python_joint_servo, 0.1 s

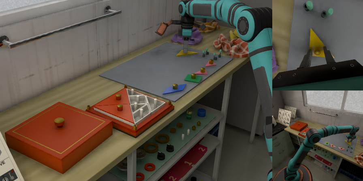R joints 36 30 72 0 78 -66, 779 -518 836, 0 0 -100, -50 87 0, 38. Base. Camera -25 1103 1507, 51 -73 -46, -82 -57 1
arm.servo_j([0.625, 0.522, 1.255, 0.002, 1.361, -1.149])
arm.gripper.move(0.038)
base.move(0.000, 0.000, 0.000)

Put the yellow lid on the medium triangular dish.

arm.servo_j([0.626, 0.523, 1.257, 0.003, 1.359, -1.150])
arm.gripper.move(0.000)
